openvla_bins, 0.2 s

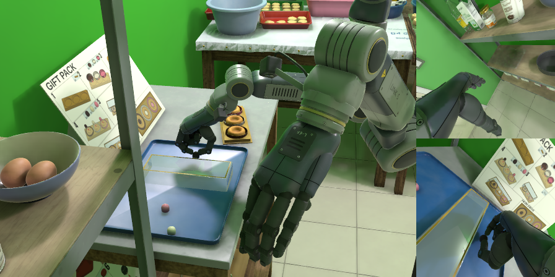R -33 43 1315, 3 87 50, -98 -8 20, 4, tips 18 32 107, 18 59 108, 6 44 65, -10 41 58, -21 40 52. L 91 110 650, 4 87 50, 70 -38 60, 96, tips 15 12 123, 21 -106 124, 4 -106 125, -13 -107 122, -28 -104 102. Base. Camera 726, -4 -87 -50

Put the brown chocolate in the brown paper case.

138 109 134 128 128 128 0 128 128 128 128 128 128 128 128 127 128 129 127 128 128 128 128 128 128 128 128 128 255 128 128 128 128 128 128 128 128 128 128 128 128 128 128 128 128 128 128
